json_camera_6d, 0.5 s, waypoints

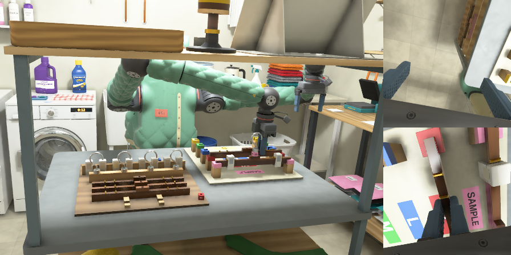R 272 92 1336, -6 96 26, 26 27 -93, 11. L 525 -83 1535, -5 96 26, -97 2 -26, 110. Base. Camera 500, 5 -96 -26
{"right": {"position": [0.272, 0.092, 1.336], "rotation": [0.963, -0.008, 0.270, 0.262, 0.268, -0.927], "gripper": 0.011}, "left": {"position": [0.525, -0.083, 1.535], "rotation": [0.257, 0.267, -0.929, -0.965, 0.019, -0.261], "gripper": 0.110}, "base": [0.000, 0.000, 0.000]}

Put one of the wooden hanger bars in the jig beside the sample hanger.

{"right": {"position": [0.272, 0.097, 1.337], "rotation": [0.963, -0.011, 0.268, 0.261, 0.271, -0.926], "gripper": 0.000}, "left": {"position": [0.525, -0.083, 1.536], "rotation": [0.257, 0.267, -0.929, -0.965, 0.018, -0.261], "gripper": 0.110}, "base": [0.000, 0.000, 0.000]}
